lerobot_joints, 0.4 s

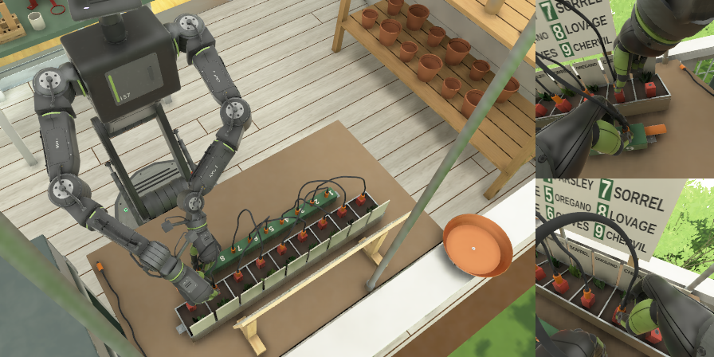R joints 73 21 -79 48 83 -39 25, 698 -103 905, -1 41 -91, 100 8 2, 1, tips 16 35 123, 17 57 125, 6 45 63, -10 43 56, -22 41 51. L joints 76 0 -102 62 39 -50 109, 607 -108 859, 11 -39 -91, -97 -24 -1, 0, tips 16 -38 123, 16 -58 126, 7 -45 63, -10 -43 56, -22 -41 51. Torso joints 443. Base. Camera 1132 -246 2206, -43 31 -85, 56 83 3
{"right_j1.pos": 72.9, "right_j2.pos": 21.0, "right_j3.pos": -79.3, "right_j4.pos": 47.6, "right_j5.pos": 82.8, "right_j6.pos": -38.6, "right_j7.pos": 25.3, "right_grip.pos": 1, "right_thumb_x.pos": 15.9, "right_thumb_y.pos": 35.3, "right_thumb_z.pos": 123.3, "right_index_x.pos": 16.9, "right_index_y.pos": 56.5, "right_index_z.pos": 124.6, "right_middle_x.pos": 6.4, "right_middle_y.pos": 45.2, "right_middle_z.pos": 62.8, "right_ring_x.pos": -10.0, "right_ring_y.pos": 43.4, "right_ring_z.pos": 55.5, "right_little_x.pos": -22.0, "right_little_y.pos": 41.4, "right_little_z.pos": 50.7, "left_j1.pos": 75.8, "left_j2.pos": 0.4, "left_j3.pos": -102.4, "left_j4.pos": 62.5, "left_j5.pos": 39.0, "left_j6.pos": -50.4, "left_j7.pos": 108.8, "left_grip.pos": 0, "left_thumb_x.pos": 16.2, "left_thumb_y.pos": -38.0, "left_thumb_z.pos": 123.0, "left_index_x.pos": 16.3, "left_index_y.pos": -58.3, "left_index_z.pos": 125.8, "left_middle_x.pos": 6.8, "left_middle_y.pos": -44.8, "left_middle_z.pos": 62.7, "left_ring_x.pos": -9.7, "left_ring_y.pos": -42.6, "left_ring_z.pos": 56.0, "left_little_x.pos": -21.7, "left_little_y.pos": -41.4, "left_little_z.pos": 51.1, "t1.pos": 443.3, "forward.pos": 0.0, "left.pos": 0.0, "turn_left.pos": 0.0}

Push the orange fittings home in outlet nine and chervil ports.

{"right_j1.pos": 73.0, "right_j2.pos": 22.3, "right_j3.pos": -79.5, "right_j4.pos": 50.2, "right_j5.pos": 81.4, "right_j6.pos": -38.8, "right_j7.pos": 27.4, "right_grip.pos": 6, "right_thumb_x.pos": 15.6, "right_thumb_y.pos": 30.5, "right_thumb_z.pos": 123.4, "right_index_x.pos": 16.5, "right_index_y.pos": 61.0, "right_index_z.pos": 124.8, "right_middle_x.pos": 6.4, "right_middle_y.pos": 45.2, "right_middle_z.pos": 62.7, "right_ring_x.pos": -10.1, "right_ring_y.pos": 43.6, "right_ring_z.pos": 55.4, "right_little_x.pos": -21.6, "right_little_y.pos": 41.4, "right_little_z.pos": 50.7, "left_j1.pos": 75.9, "left_j2.pos": 1.0, "left_j3.pos": -102.2, "left_j4.pos": 64.2, "left_j5.pos": 38.2, "left_j6.pos": -51.4, "left_j7.pos": 109.6, "left_grip.pos": 4, "left_thumb_x.pos": 16.2, "left_thumb_y.pos": -33.6, "left_thumb_z.pos": 123.4, "left_index_x.pos": 16.0, "left_index_y.pos": -62.9, "left_index_z.pos": 126.1, "left_middle_x.pos": 6.8, "left_middle_y.pos": -44.8, "left_middle_z.pos": 62.6, "left_ring_x.pos": -9.8, "left_ring_y.pos": -42.8, "left_ring_z.pos": 55.6, "left_little_x.pos": -21.3, "left_little_y.pos": -41.4, "left_little_z.pos": 51.2, "t1.pos": 442.8, "forward.pos": 0.0, "left.pos": 0.0, "turn_left.pos": 0.0}
